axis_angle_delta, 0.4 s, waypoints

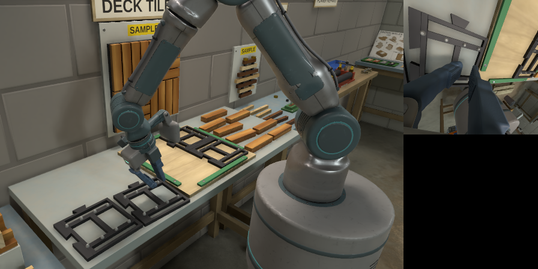R 391 221 67, -2 -39 -92, -6 -92 39, 19. Base. Camera -194 740 582, 58 -69 -43, -75 -66 5

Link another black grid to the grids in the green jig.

position: -0.1 1.4 -1.3; rotation: 0.75 -0.25 -0.61 0.6
base: 0.0 0.0 0.0
